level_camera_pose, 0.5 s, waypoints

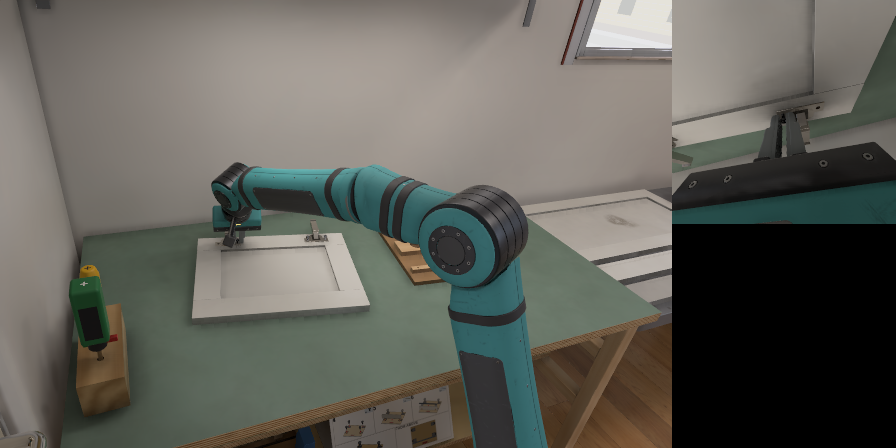R -199 654 1013, -10 88 46, -98 0 -20, 8. Base. Camera 1512, 4 50 86, 100 -8 0
R450664503490588546402500480008 B500500500

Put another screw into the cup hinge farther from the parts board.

R450664503491588546402500480023
